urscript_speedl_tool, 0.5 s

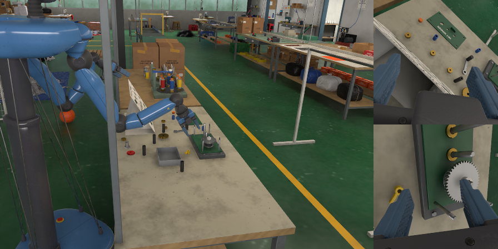R 52 686 1628, 42 87 26, 82 -48 29, 64. L -394 463 1986, 70 54 47, 67 -25 -70, 94. Base. Camera 1621, 1 37 93, 100 -3 0

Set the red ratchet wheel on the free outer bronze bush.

speedl(in_tool([0.037, -0.112, -0.047, 0.10, -0.20, -1.47]), a=5) # right
rq_move(81) # right
speedl(in_tool([0.000, 0.000, 0.000, 0.00, 0.00, 0.00]), a=5) # left
rq_move(0) # left
set_base([0.000, 0.000, 0.000])
